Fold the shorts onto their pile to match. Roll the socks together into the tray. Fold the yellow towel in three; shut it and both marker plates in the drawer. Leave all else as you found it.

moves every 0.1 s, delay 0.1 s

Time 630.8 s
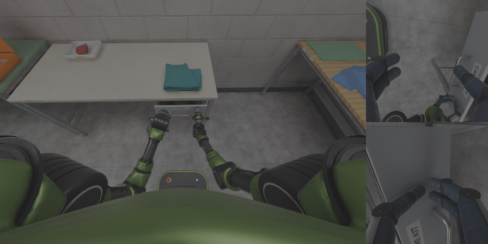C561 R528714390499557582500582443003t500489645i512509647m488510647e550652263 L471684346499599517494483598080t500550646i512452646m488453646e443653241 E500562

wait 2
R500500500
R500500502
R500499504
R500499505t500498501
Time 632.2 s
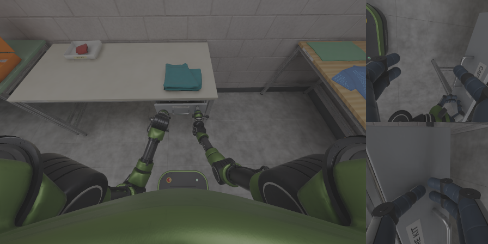C561 R528714394499557582500582443003t500490646i512509647m488510647e549651268 L471684346499599517494483598080t500550646i512452646m488453646e443653241 E500562

R500500505
R500500505
R500499505
R500499505
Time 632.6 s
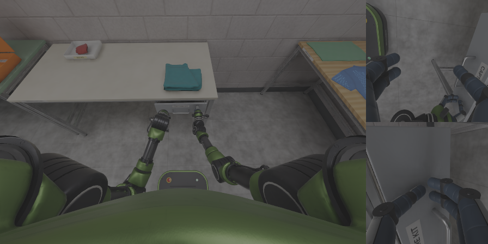C561 R528714395499557582501582443003t500490646i512509647m488510647e549651270 L471684347499599517494483598080t500550646i512452646m488453646e443653241 E500562

R500499505
R500499505
R500499505
R500499505
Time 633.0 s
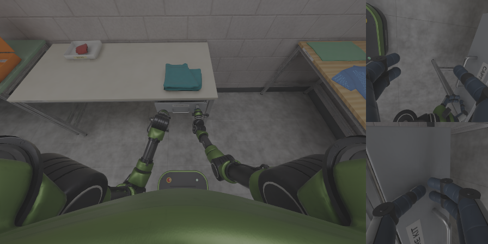C561 R528714397499557582500582443002t500490646i512509647m488510647e549650271 L471684346499599517494483598080t500550646i512452646m488453646e443653241 E500562

R500499505t500496501
R500499505
R500499505
R500499505t500496501
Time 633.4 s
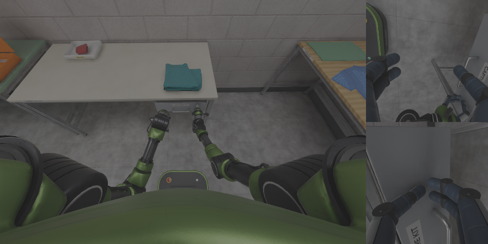C561 R528714399499558582501582442003t500490645i512509647m488510647e548649273 L471684346499599517494483598080t500550646i512452646m488453646e443653241 E500562

R500499505
R500500506
R500500507
R500500500t500493503
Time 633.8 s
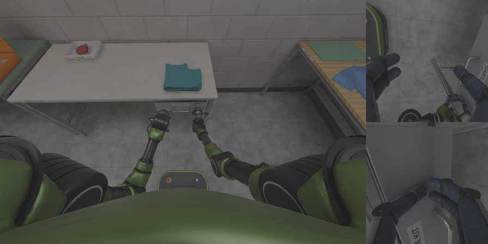C561 R528714400499557582501582443000t500493643i512509647m488510647e548649276 L471684347499599517494483598080t500550646i512452646m488453646e443653242 E500562

hold
Rt500491504
Rt500492503
hold
Rt500492503
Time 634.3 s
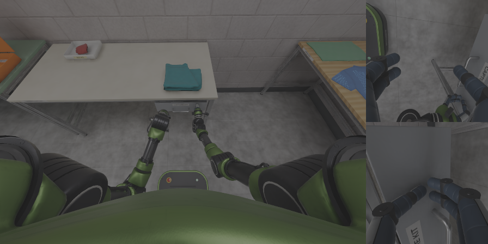C561 R528715399499558582501582442002t500491645i512509647m488510647e548649274 L471684347499599517494483598080t500550646i512452646m488453646e443653241 E500562

R500498501t500489503i500503500m500503500
R500498494t500479502i500511500m500511500
R500498485t500467501i500519500m500519500
R500497478t500457498i500525500m500525500
R500496475t500462496
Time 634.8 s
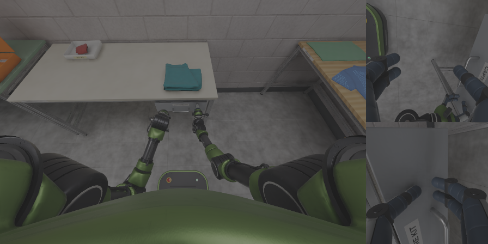C561 R528715396499558582501582442034t500471646i512522647m488523647e549651269 L471684346499599517494483598080t500550646i512452646m488453646e443653241 E500562

R499496473t500474496
R499497471t500499500
R500495471498501500500t500515503i500502500
R501491470496501500500t500518503
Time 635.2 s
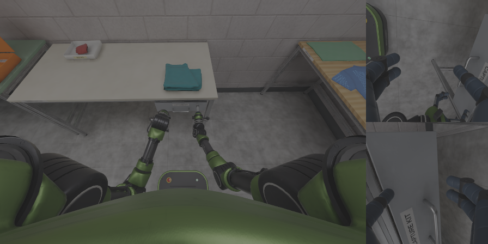C561 R528713386499558582500582442075t500445643i512537647m488537647e552653258 L471684346499599517494483598080t500550646i512452646m488453646e443653241 E500562

R501486470494502500500
R502481470493502501500t500506500
R502477471493502501500
R503475471492501500500
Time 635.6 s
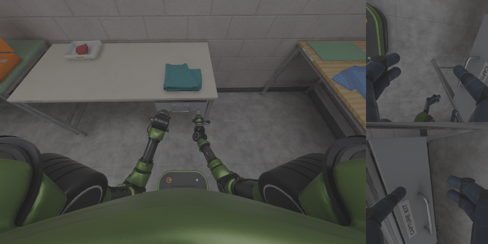C561 R529708376501564577498577436060t500460646i512538647m488538647e556653245 L471684346499599517494483598080t500550646i512452646m488453646e443653241 E500562

R503474471492501500500
R503474472491501500500
R503475473491502501500
R502477474490502501500
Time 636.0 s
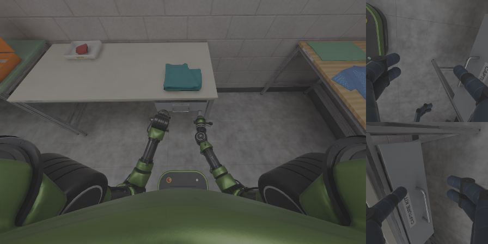C561 R530699366502571570497570429060t500461645i512538647m488538647e560653235 L471684347499599517494483598080t500550646i512452646m488453646e443653241 E500562

R502479475489502500500
R502480476489501500500
R502480478490501500500
R502482479491501501500
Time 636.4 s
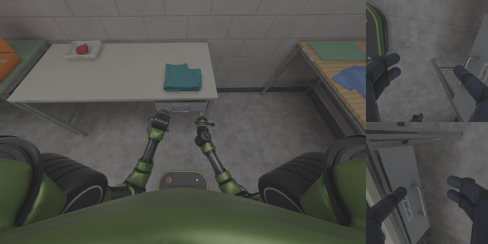C561 R531692357503580560495560420060t500461645i512538647m488538647e563652230 L471684347499599517494483598080t500550646i512452646m488453646e443653242 E500562

R502482480492501501500
R502483481492500500500
R501487486494500500500
hold
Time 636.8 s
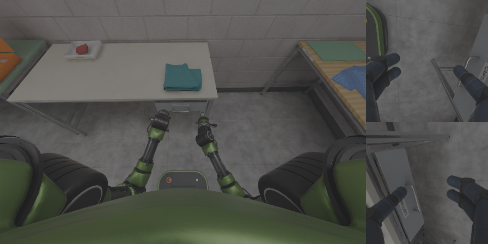C561 R532686350503586552494552415060t500461645i512538647m488538647e565651227 L471684347499599517494483598080t500550646i512452646m488453646e443653242 E500562

hold
hold
hold
hold
